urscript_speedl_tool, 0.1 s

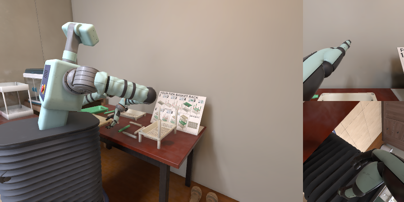R -289 384 921, -85 53 2, 26 45 -85, 55, tips 13 5 104, 20 73 105, 5 73 105. L -224 273 1281, 84 53 11, -16 43 -89, 24, tips 47 -87 62, 22 -118 84, 3 -129 86. Base. Camera 1109, 0 24 97, 100 -2 0

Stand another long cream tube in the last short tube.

speedl(in_tool([0.141, 0.034, -0.068, -0.55, 0.34, -0.34]), a=5) # right
rq_move(81) # right
set_thumb([0.000, 0.000, 0.000]) # right
set_index([0.000, 0.000, 0.000]) # right
set_middle([0.000, 0.000, 0.000]) # right
speedl(in_tool([0.000, 0.000, 0.000, 0.00, 0.00, 0.00]), a=5) # left
rq_move(181) # left
set_thumb([0.000, 0.000, 0.000]) # left
set_index([0.000, 0.000, 0.000]) # left
set_middle([0.000, 0.000, 0.000]) # left
set_base([0.000, 0.000, 0.00])
